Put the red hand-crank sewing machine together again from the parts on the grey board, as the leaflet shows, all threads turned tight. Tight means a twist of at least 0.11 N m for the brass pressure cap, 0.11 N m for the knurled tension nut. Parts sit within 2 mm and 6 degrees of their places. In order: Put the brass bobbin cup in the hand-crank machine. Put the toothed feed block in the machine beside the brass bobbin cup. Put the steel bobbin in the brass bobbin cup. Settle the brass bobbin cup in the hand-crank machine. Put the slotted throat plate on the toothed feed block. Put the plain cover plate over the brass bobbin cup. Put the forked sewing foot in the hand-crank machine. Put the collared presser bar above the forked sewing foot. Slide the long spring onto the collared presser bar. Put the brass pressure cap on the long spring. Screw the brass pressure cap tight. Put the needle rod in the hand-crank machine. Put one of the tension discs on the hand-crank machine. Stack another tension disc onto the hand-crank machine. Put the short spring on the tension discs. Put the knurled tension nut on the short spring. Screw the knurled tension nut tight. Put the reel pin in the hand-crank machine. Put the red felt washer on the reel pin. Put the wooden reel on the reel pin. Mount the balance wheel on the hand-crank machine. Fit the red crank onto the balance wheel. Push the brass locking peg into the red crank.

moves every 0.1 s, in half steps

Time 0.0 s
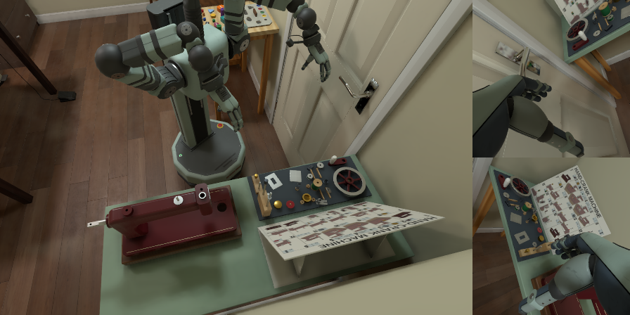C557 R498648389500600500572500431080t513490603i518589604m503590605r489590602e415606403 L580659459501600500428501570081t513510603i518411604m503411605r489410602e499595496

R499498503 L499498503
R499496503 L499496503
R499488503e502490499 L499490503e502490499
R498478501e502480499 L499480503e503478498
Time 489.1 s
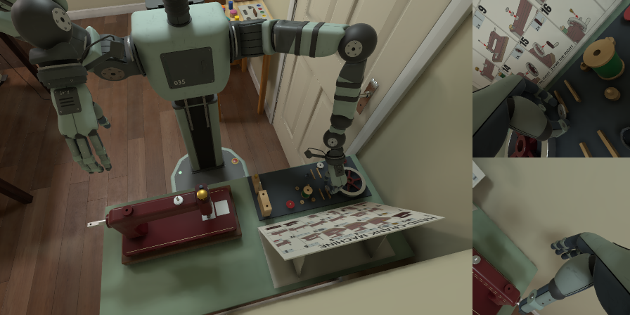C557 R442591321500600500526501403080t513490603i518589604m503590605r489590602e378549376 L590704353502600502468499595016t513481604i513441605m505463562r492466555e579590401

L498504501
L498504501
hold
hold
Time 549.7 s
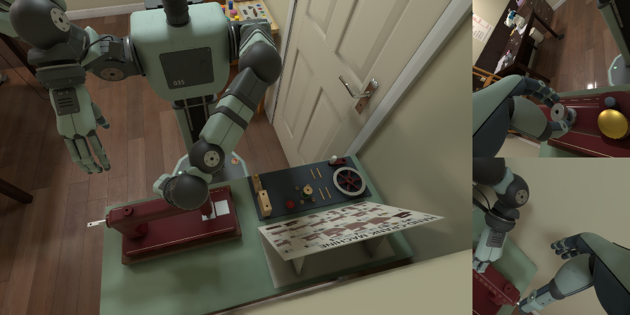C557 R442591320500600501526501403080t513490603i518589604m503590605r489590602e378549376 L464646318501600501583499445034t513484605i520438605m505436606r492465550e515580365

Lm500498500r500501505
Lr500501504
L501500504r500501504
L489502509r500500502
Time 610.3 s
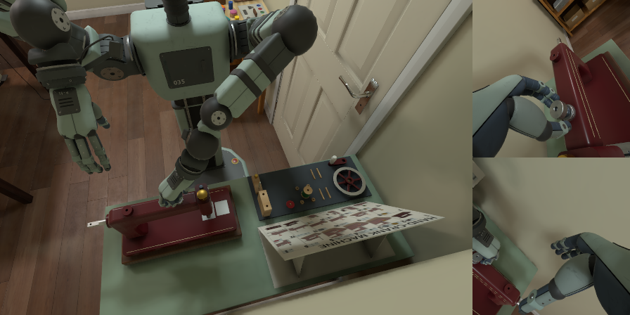C557 R442591320500600501526501403080t513490603i518589604m503590605r489590602e378549375 L464648318501600500575499566032t513483605i520438606m505439605r492467555e531566374

L499498503497412499500
L500498500500412500500
L500500500500414500500e427492498
L501500502499420498500
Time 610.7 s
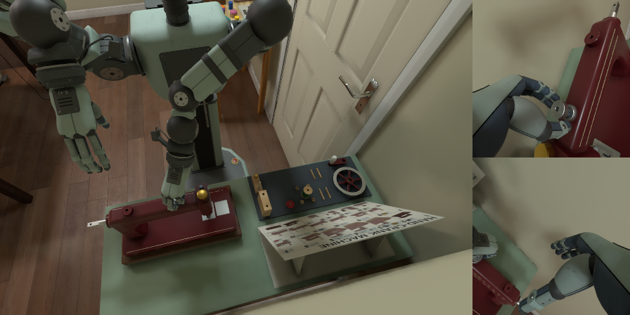C557 R442591321500600500526501403080t513490603i518589604m503590605r489590602e378549375 L464648318501600500518499598032t513483605i520438606m505439605r492467555e519562375

L501498502497434499500
L501498502498454501500
L502500503500478500500
hold
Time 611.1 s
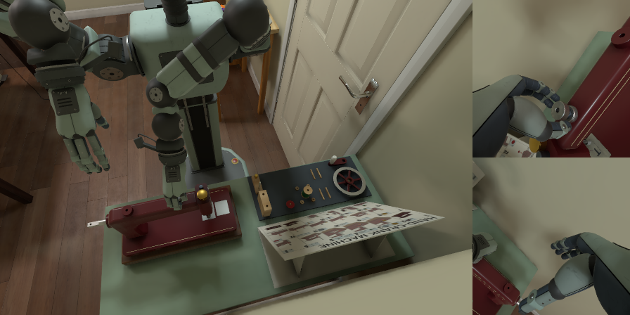C557 R442591321500600501526501403080t513490603i518589604m503590605r489590602e378549375 L464648318501600500490500600032t513483605i520438606m505439605r492467555e508562376

L502498503
hold
hold
L497498502t500498500i500503500m500502500
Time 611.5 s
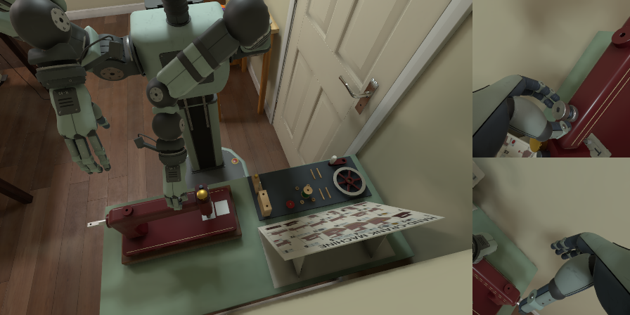C557 R442591320500600501526501403080t513490603i518589604m503590605r489590602e378549375 L464647318501600500490500600032t513483605i520439606m505439605r492467555e507562376

L497498502t500495500i500507500m500505500
L498500504t500495500m500505500
L499500503t500495500i500507500m500505500
Lt500495500i500505500m500505500
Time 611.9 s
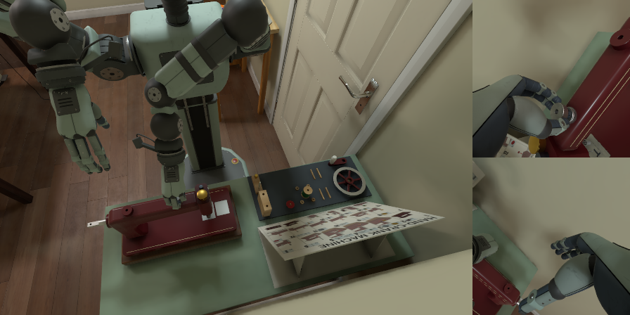C557 R442591320500600501526501403080t513490603i518589604m503590605r489590602e378549375 L463647318501600500490500600021t513478605i520445606m505444605r492467555e507562376

L502498503501504502500t500500499i500502499m500505500
L502498503501522502500t500499500i499503499m500501500
L501500504500544500500t501492498i499507498m500503498
L502500506498564501500t501486496i498510497m500505497r500500498
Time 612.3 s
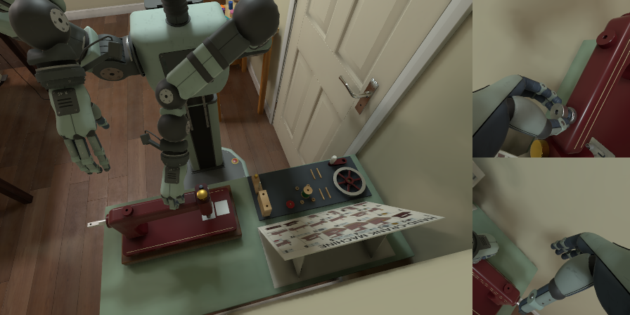C557 R442591320500600501526501403080t513490603i518589604m503590605r489590602e378549375 L463648318501600500514500599019t513478605i520446606m505445605r492467555e512562376

L503498505501580502500i499509498
L502498503501586502500i498510498m500506498r500500497
L502498503500586500500t501486496i498511497m500507497e564528491
L501498504500586500500t501484495m499508497r500500498
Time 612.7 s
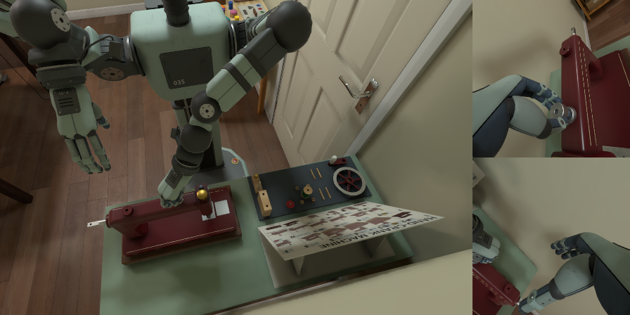C557 R442591320500600500526501403080t513490603i518589604m503590605r489590602e378549375 L463648318501600500571499570018t513477604i521446606m505446605r492467552e528565375

L502498503501588502500i498512496r500500498
L502498503501588502500r500500498
L501498502498586501500r500500498
L501498502498588501500
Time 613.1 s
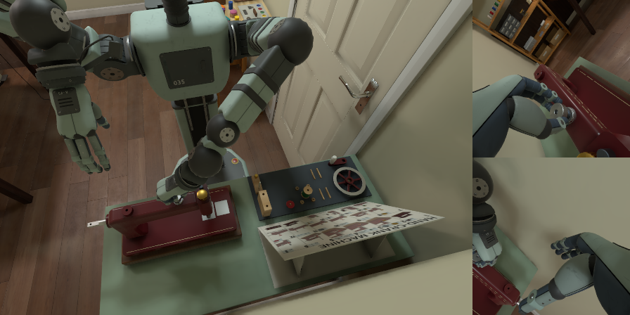C557 R442591321500600500526500403080t513490603i518589604m503590605r489590602e378549376 L463648318500600500599500511017t512477604i521447606m504446605r492466550e530571371

L501498502500586500500r500499498
L501498502500586500500
L501498502500584500500
L501498502500570500500
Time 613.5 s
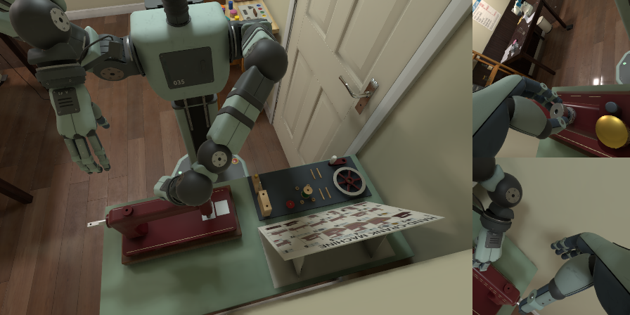C557 R442591320500600500526500403080t513490603i518589604m503590605r489590602e378549376 L463648318500600500586500449017t513477604i521447606m504446605r492466548e518579366

L501498502500554500500m501507497r499499499
L501498502500530500500
hold
L502498503499500498500
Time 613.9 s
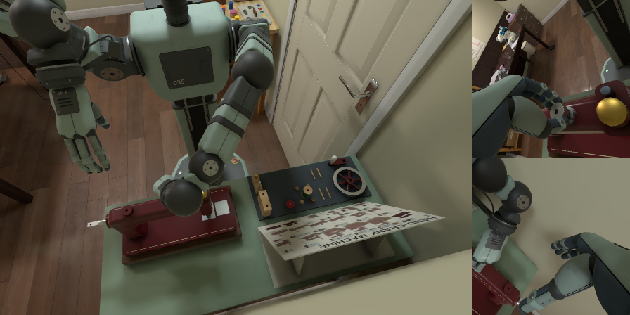C557 R442591321500600500526500403080t513490603i518589604m503590605r489590602e378549376 L463648318500600500574500433017t513477604i521447606m505446605r491465547e512584364

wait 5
L504496502
hold
hold
hold
Lt501488497i498508497m500506498r500499500
Lt500496499i499503499m500502499r500499500
Lt500501500i500499500m500499500r500501500
Lr500501500
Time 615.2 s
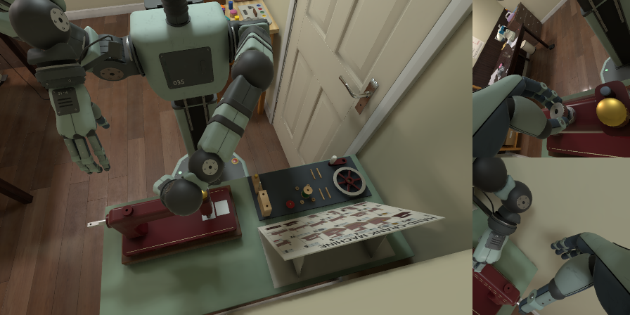C557 R442591320500600501526501403080t513490603i518589604m503590605r489590602e378549375 L464647318501600500574499433020t513477604i521445606m505444605r491464547e512583364

Lt500501500
Lt500501500i499500500m500500499
Lt500503500i500498500m500498500
Lt500506500i499494499m500494499r500500502
Lt500504500i499492499m500494500r500501505
Li499495499m500496500r501502505
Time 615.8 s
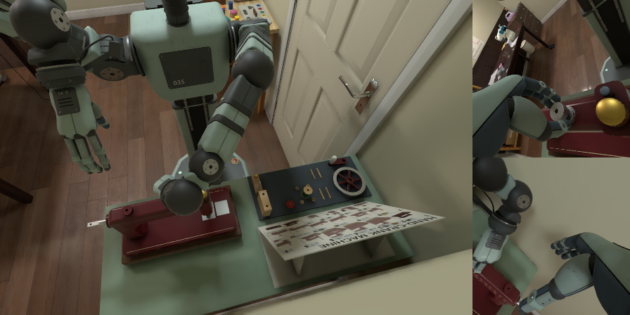C557 R442591321500600500526501403080t513490603i518589604m503590605r489590602e378549375 L464647318501600500574499433030t512482604i521440606m505439605r491465549e512583364

Li499499499m500500501r500501505
Li500501500m500501500r500500504
L502498503498496501500i500501500
L502498503498478501500
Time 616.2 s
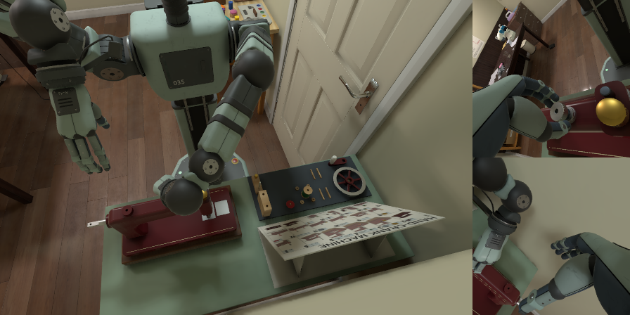C557 R442591320500600501526501403080t513490603i518589604m503590605r489590602e378549376 L464647318501600499575499434032t512483604i520438605m505439605r491466555e512583364

L502498503500456500500
L503496505500434500500
L503496505500420500500
L502496503498416501500e563470523
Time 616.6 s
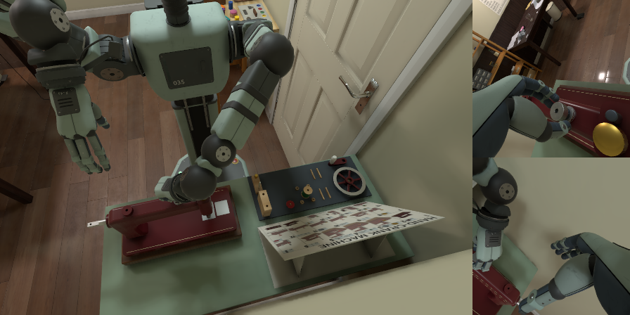C557 R442591320500600501526501403080t513490603i518589604m503590605r489590602e378549376 L464647318501600500597499475031t512483604i520438605m505439605r491466555e523575368

L499498503498414501500
L501498502500412500500
L501498502500414500500
L499498503498416501500
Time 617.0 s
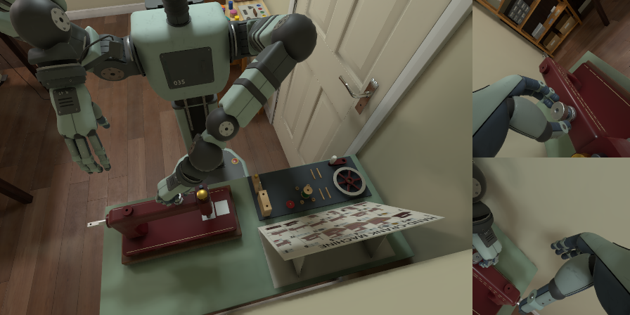C557 R442591321500600501526501403080t513490603i518589604m503590605r489590602e378549376 L464647318501600500592499540031t512483604i520438605m505439605r491466555e532569373

L499498503498414501500
L501498502500414500500
L501498502500416500500e451482502
L499500503499414498500
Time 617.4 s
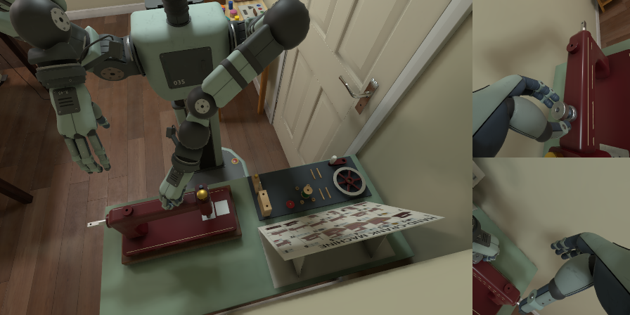C557 R442591321500600500526501403080t513490603i518589604m503590605r489590602e378549376 L464647318500600500548500588031t512483604i520438605m505439605r491466555e525563375

L501500502499414498500
L501498502498428501500
L499498503498446501500
L501500502500470500500
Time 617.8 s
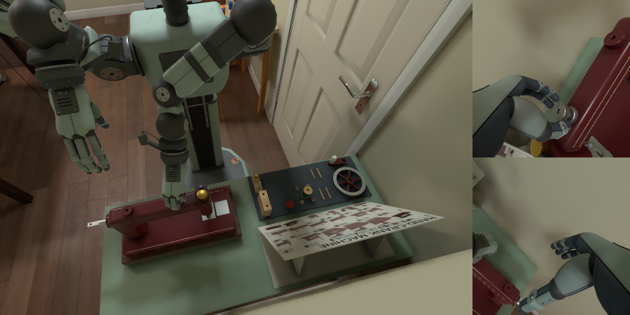C557 R441591321500600501526501403080t513490603i518589604m503590605r489590602e378549375 L464647318500600499495501600031t512483604i520438605m505439605r491466555e510562376

L501500502500490500500
hold
L502498503
Lt500499500i500501500m500501500
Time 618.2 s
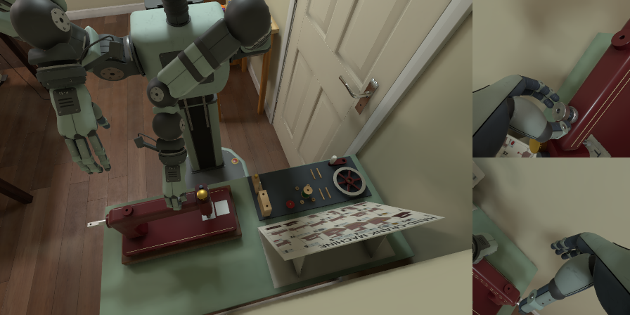C557 R442591320500600501526501403080t513490603i518589604m503590605r489590602e379549375 L464647318500600499491501600031t512483604i520438605m505439605r491466555e508562376

Lt500496500i500504500m500504500
L499500503502500499500
Lt500496500i500504500m500504500
Lt500497500i500504500m500504500
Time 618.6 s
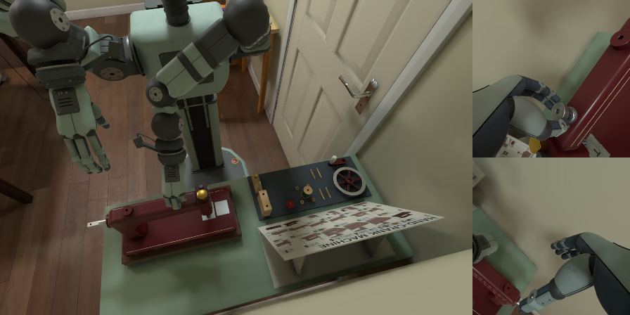C557 R442591321500600500526501403080t513490603i518589604m503590605r489590602e378549375 L464647318501600500491500600024t513479604i520442605m505443605r491466555e507562376

L502500503t500497500i500504500m500504500
L502500503500504500500t500501500i500504500m500504500
L502500503500520500500i500499500m500505500
L502500503500538500500t500496499i499502499m500501499
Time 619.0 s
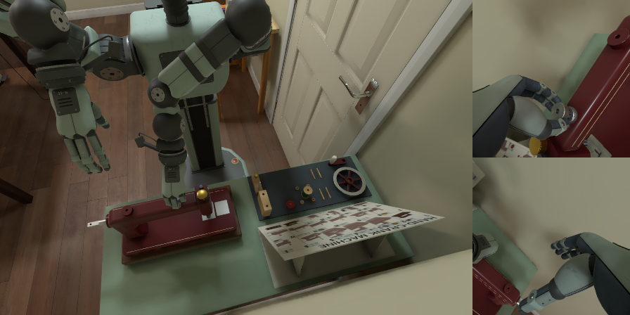C557 R442591320500600501526501403080t513490603i518589604m503590605r489590602e378549375 L464647318501600500497500600021t513479604i520444606m505446605r491466555e510562376

L502500503500556500500t501489497i499505498m500504498r500500498
L501498504501570502500t501486497i499507499m500504498e575512493
L501498504501576502500t501488497i499507498m500505498r500500497
L501498504499576503500t501488497i499508498m500506498
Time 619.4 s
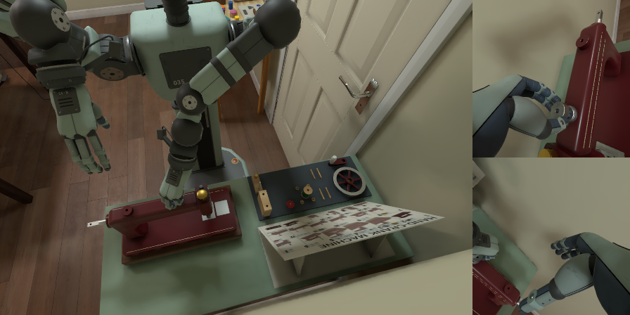C557 R442591320500600501526501403080t513490603i518589604m503590605r489590602e378549375 L464648318501600500546499589018t513476604i520444605m505446605r491466553e524563375

L501498504498576501500m500507497r500500498
L501498504500576500500t501486496i499509497m500508497r500500498
L501498504500576500500t502484495i499510497r500500498
L502498506500576500500r500500498
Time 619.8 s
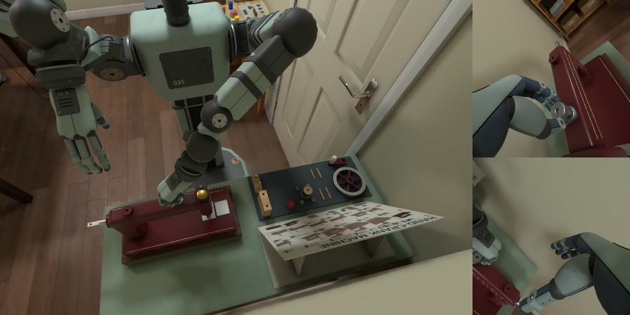C557 R442591320500600501526501403080t513490603i518589604m503590605r489590602e378549376 L464648318501600500587500549018t512476604i520445605m505446605r491466551e531568373

L502498506500576500500r500499498
L502498506500574500500r500499498
L503498505500554500500
L503498505500534500500
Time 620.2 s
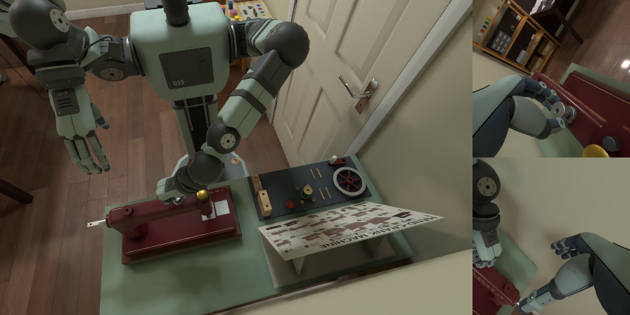C557 R442591320500600501526501403080t513490603i518589604m503590605r489590602e378549376 L464648318500600500600500500018t512476604i521445605m505446605r491465549e528572370

L503498505500526500500r500499498
L503498505502524499500
L503498505502524499500
L503498505500528500500
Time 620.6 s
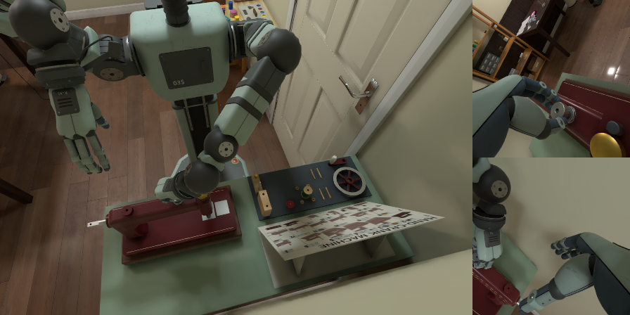C557 R442591320500600501526501403080t513490603i518589604m503590605r489590602e378549376 L464648318500600500598500480018t511476604i521445605m505446605r491464547e524575368

L503498505499546498500
L503498505501562497500t504485495m499509496
L503498505502560499500
L503498505500548500500
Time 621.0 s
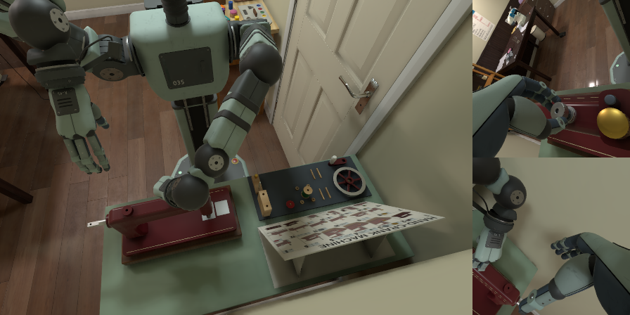C557 R442591320500600501526501403080t513490603i518589604m503590605r489590602e378549376 L463648318500600500582500442018t512476604i521445605m504446605r491464547e515581365

L503498505500526500500
hold
hold
hold
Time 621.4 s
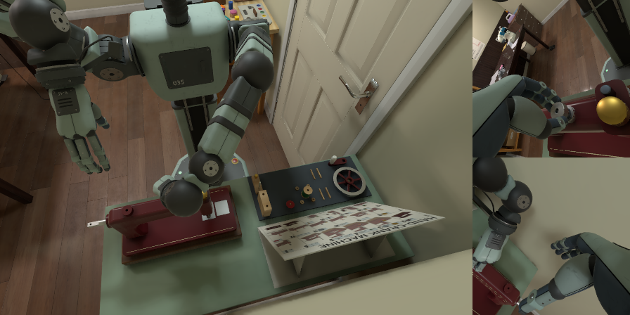C557 R442591320500600501526501403080t513490603i518589604m503590605r489590602e378549376 L463648318500600500574500433017t512476604i521445605m504447605r491464547e512584364

L503498505500500500500
hold
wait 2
Lt503487496i498508497m501507497
Lt501494499i499503499m500503499
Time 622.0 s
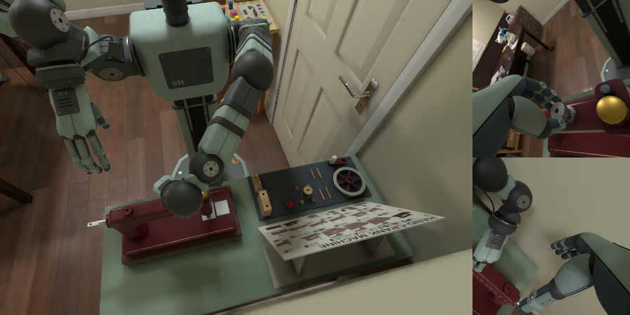C557 R442591320500600501526501403080t513490603i518589604m503590605r489590602e378549376 L463648318500600500573500432017t513476604i521445605m504447605r491464547e512584364

Lt500501500i500499500m500499500
hold
Li500499500m500499500
Lt501501500i500499500m500499500
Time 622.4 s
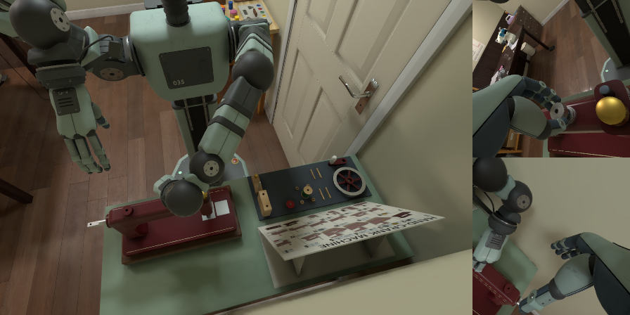C557 R442591321500600500526501403080t513490603i518589604m503590605r489590602e378549376 L464647318500600500573500432021t512478604i521443605m504445605r491464547e512584364

Lt501502500i500498500m500498500
Lt501505500i500496500m500496500
Lt500503500i500497500m500496499
hold
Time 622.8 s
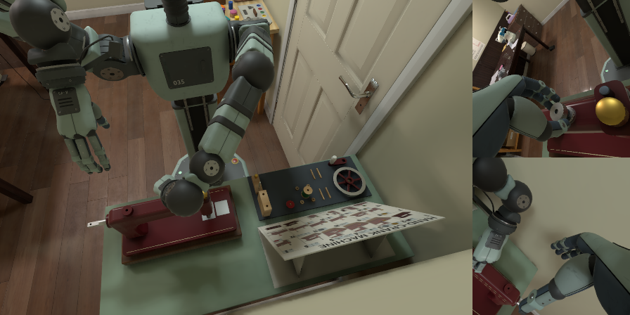C557 R442591321500600500526501403080t513490603i518589604m503590605r489590602e378549376 L464647318500600500574500433028t513481604i521440605m504441605r491464547e512584364

Lt500501500m501498500r500501504
hold
L505498504499496498500r500500505
L505498504498480497500r500501505
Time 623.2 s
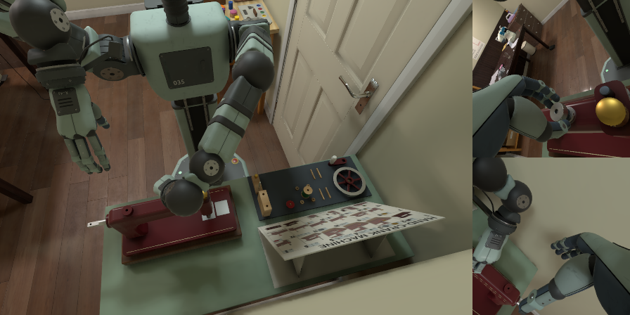C557 R442591320500600501526501403080t513490603i518589604m503590605r489590602e378549376 L464648318501600500575500433030t513482604i521440605m505439605r491465550e512583364

L503498505499460498500i499499500
L503498505500440500500r500501503
L502498503500422500500
L502496503498416501500r500500501
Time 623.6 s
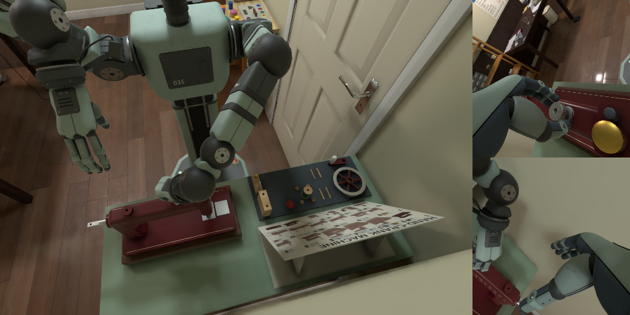C557 R442591321500600501526501403080t513490603i518589604m503590605r489590602e378549376 L464648318502600500596498472030t513482604i520439605m505439605r491466555e522575368

L501496504498414501500
L499498503497412499500
L501498502497412499500e526476521
L501498502498414501500
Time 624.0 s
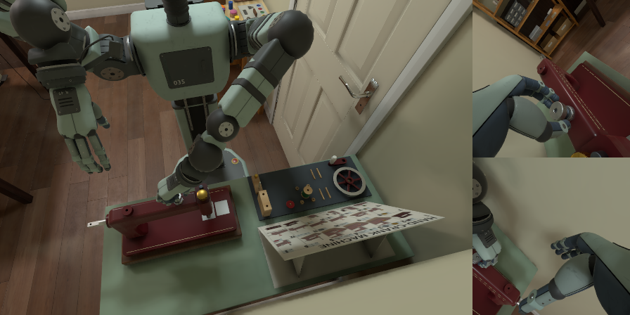C557 R442591321500600501526501403080t513490603i518589604m503590605r489590602e378549376 L464648319502600500593499538030t513482604i520439605m505439605r491466555e530568373

L501498502498414501500
L501498502499414498500
L499498503499414498500
L499498503497414499500
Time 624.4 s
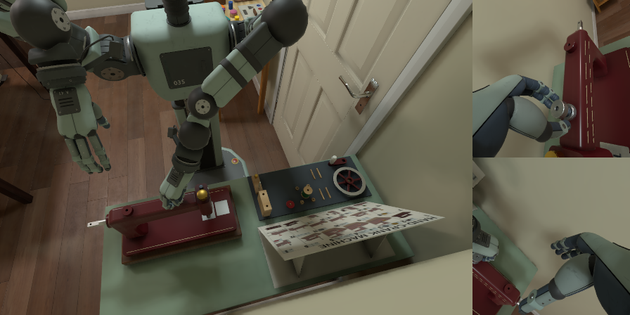C557 R442591321500600501526501403080t513490603i518589604m503590605r489590602e378549376 L464647319502600500550499586030t513482604i520439605m505439605r491466555e524562376

L500498500498414501500
L500500500498424501500e426502497
L501500502499438498500
L502500503500464500500
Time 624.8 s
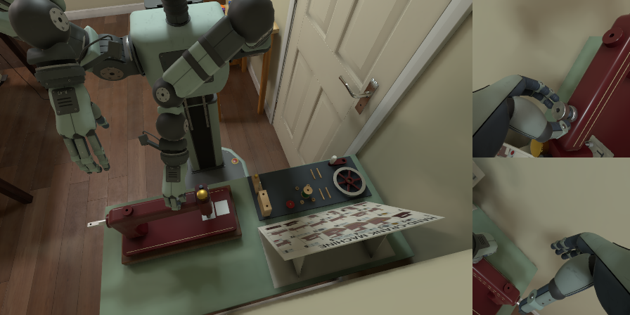C557 R442591321500600500526501403080t513490603i518589604m503590605r489590602e378549375 L464647318502600500496500600030t513482604i520439605m505439605r491466555e508561376

hold
L502498503500498500500
hold
hold
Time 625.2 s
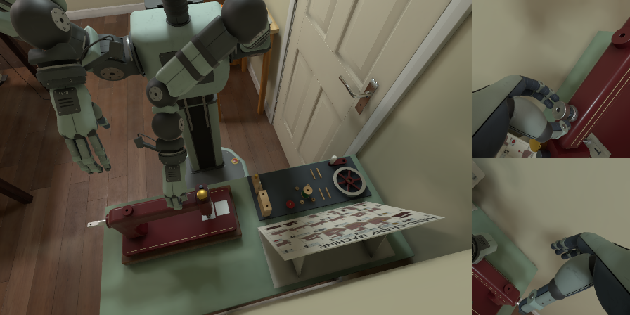C557 R442591321500600501526501403080t513490603i518589604m503590605r489590602e379549375 L464647318501600500490500599030t513482604i520439605m505439605r491466555e506561376

L499500503t500497500i500504500m500504500
L497502502498500501500
Lt500497500i500504500m500504500
Lt500497500i500504500m501504500
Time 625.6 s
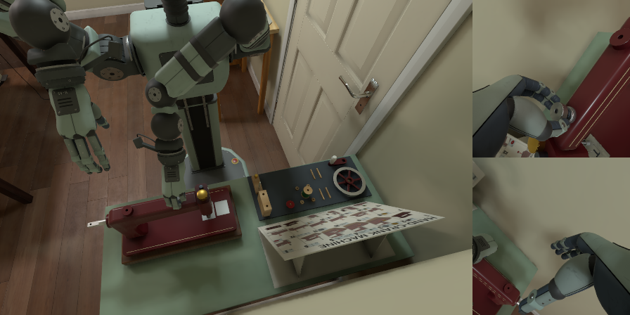C557 R442591320500600501526501403080t513490603i518589604m503590605r489590602e378549375 L463648318501600499490501599024t513479604i520442605m505443605r491466555e506561376

Li500504500m501504500
Lt500497500i500505500m500504500
L501498502500510500500t499500500i500501500m500501500
L501498504500524500500t500492498i500504498m499504498r500500499
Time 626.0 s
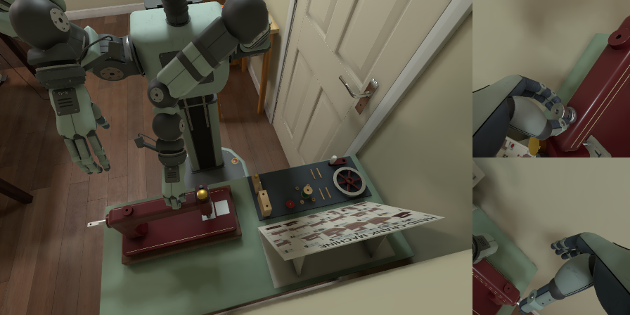C557 R442591320500600501526501403080t513490603i518589604m503590605r489590602e378549375 L463648318501600499496501600021t513479604i520445606m505445605r491466555e507561376

L501498504500538500500t501485496i499507498m500506497r500500497
L501498504500546500500t502482494i499509497m500509496
L502498503500550500500t502483495
L499498503500552500500t501487497i499508498m500507498r500500498
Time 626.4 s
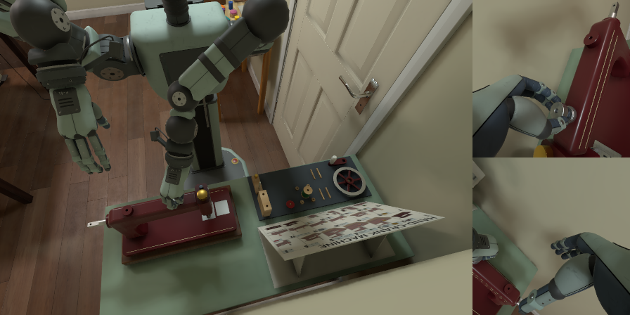C557 R442591320500600501526501403080t513490603i518589604m503590605r489590602e378549375 L464648318501600499531501595018t513476604i520445605m506446605r491466552e516561376

L499496503500550500500t501489497r500500498
L501496504501550502500r500500498
L501498504501552502500r500500498
L501498504500552500500e538522492
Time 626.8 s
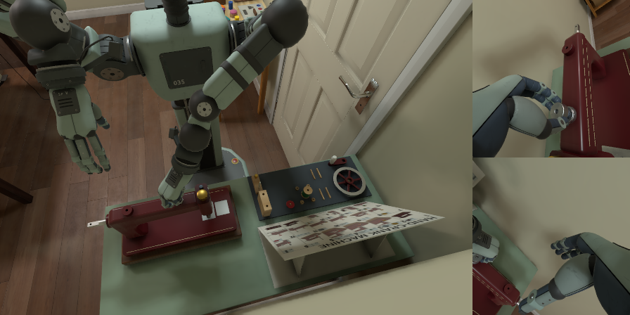C557 R442591320500600501526501403080t513490603i518589604m503590605r489590602e378549375 L463648318501600499565500576018t513476604i520445605m505446605r491466550e526563376

L501498504500550500500i499507498r500499498
L501498504500550500500
L501498504500552500500
L501498504500552500500r500499499
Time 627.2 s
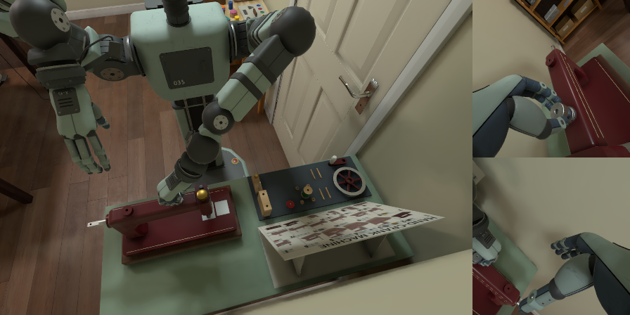C557 R442591320500600501526501403080t513490603i518589604m503590605r489590602e378549376 L463648318501600499589500546018t513477604i520445605m505446605r491465548e530567374

L501498504500550500500
L501498504500550500500
L501498504500550500500
L501498504500550500500
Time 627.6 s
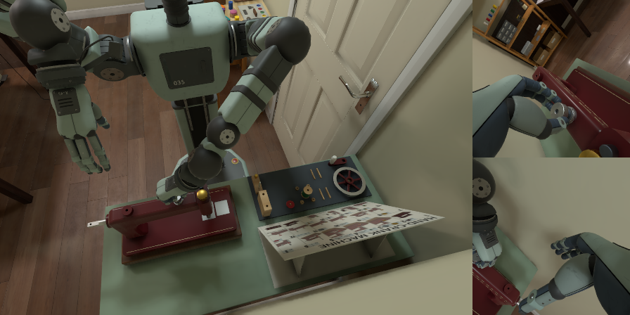C557 R442591320500600501526501403080t513490603i518589604m503590605r489590602e378549376 L463648318501600499600499508018t513477604i520445605m505446605r491464548e528570371

L501498504500552500500
L501498504502552499500
L502498503502550499500
L503498505500550500500t501487497m500505498r500500499
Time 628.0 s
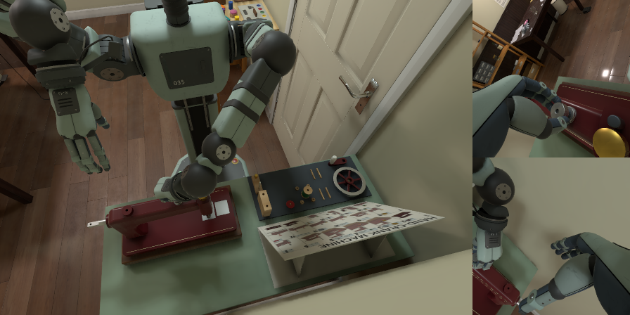C557 R442591320500600501526501403080t513490603i518589604m503590605r489590602e378549376 L463648318501600499595499469018t514477604i520445605m505447605r491464548e522575368

L503498505500550500500
L503498505500550500500t500486496m500506498
L503498505500542500500
L503498505502534499500t498487496
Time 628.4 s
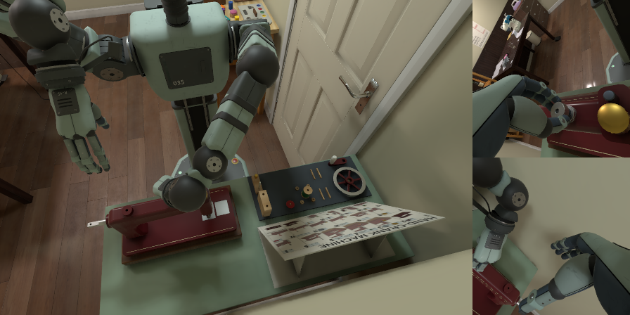C557 R442591320500600501526501403080t513490603i518589604m503590605r489590602e378549376 L463648318501600499579499439018t516476604i520445605m505446605r491464547e514581365

L503498505500520500500t498485495i498508498m500507497
L503498505500508500500t498483494i498509497m500508496
Lt497482494m500509496
hold
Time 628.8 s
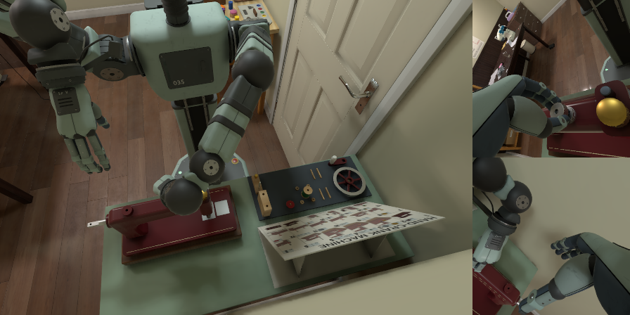C557 R442591321500600500526501403080t513490603i518589604m503590605r489590602e378549376 L463648318501600499575499433017t515476604i520446605m505446605r491464547e512583364

Lt498485495i499507498m500508497
Lt499494498i500503499m500503499
Lt501500500i500499500m500499500
Lt500501500
Li500499500m500499500
Lt500501500i500499500
Lt500502500i500498500m500498500
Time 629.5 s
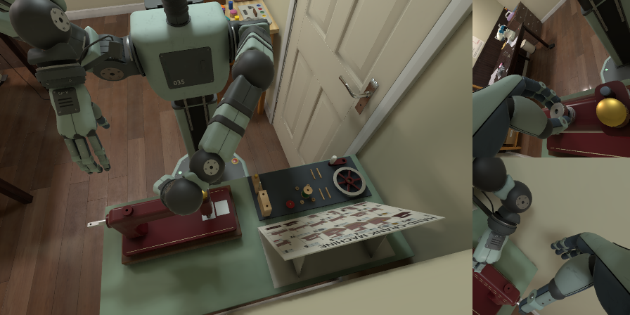C557 R442591321500600501526501403080t513490603i518589604m503590605r489590602e378549376 L464648318501600499575499433022t516478604i520444605m505444606r491464547e512583364

Lt500505500i500496500m500495500
Lt500504500
Lt499502500r500501503
Lt498501500i500498500r500502505
